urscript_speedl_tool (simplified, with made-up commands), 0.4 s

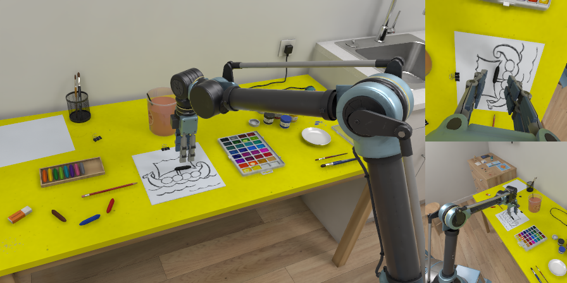R -33 778 960, -1 100 0, 31 0 -95, 48. Camera 861, 5 61 79, 100 -8 0

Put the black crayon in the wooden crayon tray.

speedl(in_tool([-0.001, 0.001, 0.013, 0.00, 0.01, 0.00]), a=5)
rq_move(147)
